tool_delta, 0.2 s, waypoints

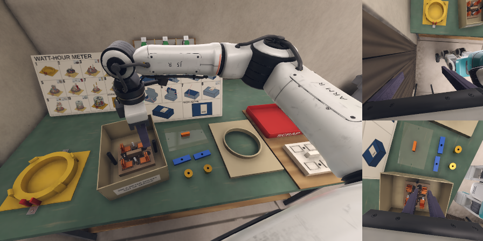R -121 360 283, 1 100 0, 35 -1 -94, 31. L -499 75 -192, 0 100 0, 94 0 34, 128. Base. Head -20 44. Camera 487, 0 69 72, 100 0 0

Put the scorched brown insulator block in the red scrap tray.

R460482524501500500500 L501500500 B500500499 E502500
